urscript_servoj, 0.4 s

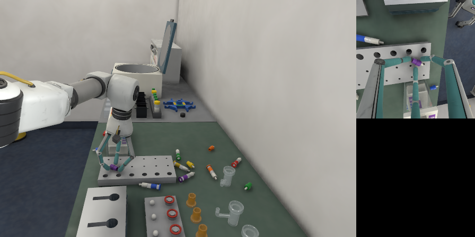R joints 60 60 -62 65 85 -82 -74, 589 -564 44, 4 16 -99, 25 95 16, 31, tips 0 -22 199, 19 11 199, -19 11 200. Torso joints 402. Base. Camera -43 -864 541, 91 13 -40, 17 -98 8
servoj([1.0487, 1.0399, -1.0878, 1.1271, 1.4810, -1.4239, -1.2977])
rq_move(209)
set_thumb([0.000, -0.022, 0.199])
set_index([0.019, 0.011, 0.199])
set_middle([-0.019, 0.011, 0.200])
set_torso([0.402])
set_base([0.000, 0.000, 0.0000])

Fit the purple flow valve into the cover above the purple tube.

servoj([1.0453, 1.0370, -1.0879, 1.1211, 1.4801, -1.4185, -1.3025])
rq_move(234)
set_thumb([0.000, -0.013, 0.199])
set_index([0.010, 0.006, 0.199])
set_middle([-0.009, 0.006, 0.199])
set_base([0.000, 0.000, -0.0003])
